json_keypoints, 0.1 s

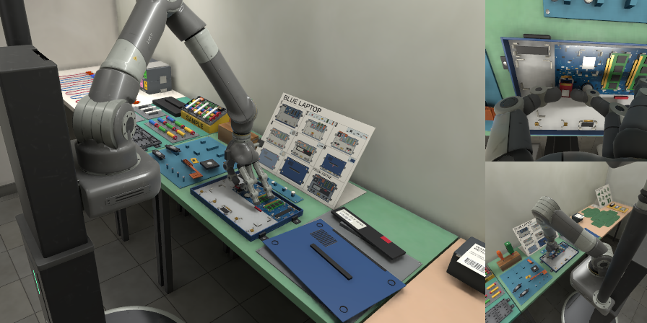R 501 20 28, 1 -3 -100, 3 -100 3, 14, tips 0 -20 158, 30 121 159, 0 17 160, -30 122 159. Base. Camera -225 -868 737, 56 68 -47, 79 -61 5
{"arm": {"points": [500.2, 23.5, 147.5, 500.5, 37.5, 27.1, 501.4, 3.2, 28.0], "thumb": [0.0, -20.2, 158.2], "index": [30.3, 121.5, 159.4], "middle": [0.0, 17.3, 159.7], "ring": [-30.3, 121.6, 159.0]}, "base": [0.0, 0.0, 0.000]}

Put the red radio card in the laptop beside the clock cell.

{"arm": {"points": [500.3, 23.8, 144.8, 500.7, 30.5, 24.6, 501.2, 10.5, 25.2], "thumb": [0.0, -15.4, 156.0], "index": [30.3, 121.4, 159.5], "middle": [0.0, 10.0, 156.0], "ring": [-30.3, 121.9, 158.8]}}
